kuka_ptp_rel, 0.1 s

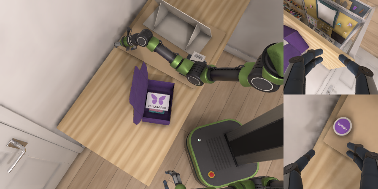R joints 49 33 72 23 -53 132, 566 -744 861, 16 -35 -92, -96 17 -23, 82, tips 0 -50 146, 12 49 146, -12 49 147. L joints -8 0 116 2 -83 -96, 534 56 850, 25 -71 -66, 53 67 -52, 40, tips 0 29 146, 12 -28 146, -12 -28 146. Torso joints 555. Base. Camera 657 26 2144, -8 -32 -94, -97 26 0

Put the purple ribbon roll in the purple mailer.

R: PTP_REL {A1 1.30, A2 1.93, A3 -1.11, A4 -0.51, A5 -3.82, A6 1.48}
R: GRIP(81.8)
L: GRIP(40.3)
